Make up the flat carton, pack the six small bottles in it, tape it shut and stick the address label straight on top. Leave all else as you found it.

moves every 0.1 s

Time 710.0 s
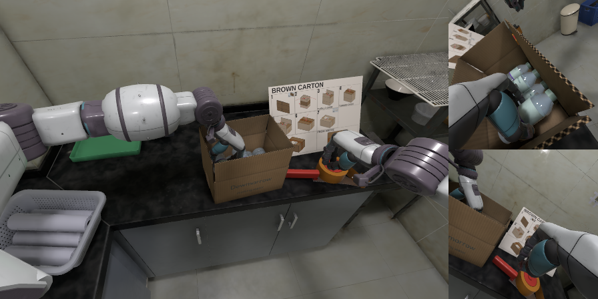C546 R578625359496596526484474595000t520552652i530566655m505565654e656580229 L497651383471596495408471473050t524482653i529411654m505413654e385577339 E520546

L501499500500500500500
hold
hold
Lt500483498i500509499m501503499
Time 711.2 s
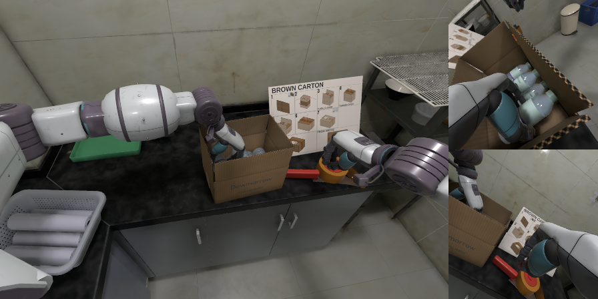C546 R578625359496596526484474595000t520552652i530566655m505565654e656580229 L497651383471596495408471473054t524484654i529408654m505412653e384577339 E520546

Lt499504500i500494501m500486501
Lt498502500i500494501m500484501
Lt498499500m500483501
Lt498498500m501483501
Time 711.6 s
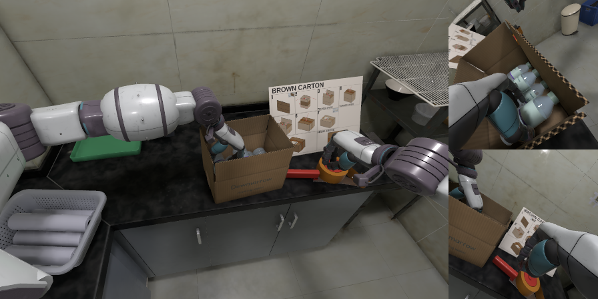C546 R578625359496596526484474595000t520552652i530566655m506565654e656580229 L497651383472596495408472473061t523486653i530401655m506407653e384577339 E520546

Lm501483501
Lt498499500m501483502
L503504500
Lm500484501
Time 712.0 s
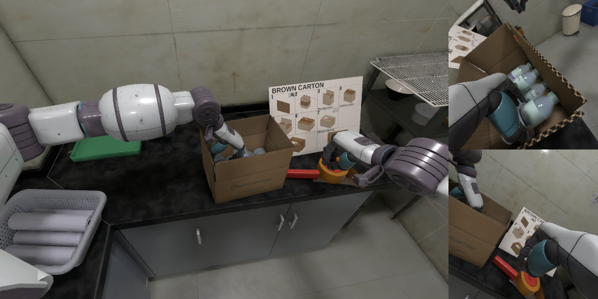C546 R578625360496596526484474595000t520552652i530566655m505565654e656580230 L497650383473596496408473472062t521484653i530401655m506402655e384576339 E520546

hold
hold
R497499510498498501500 L503503500499501501500t499504499i500497500m500481500
R492498520496496502500 L502500499500501500500t499509499i500493500m500477499
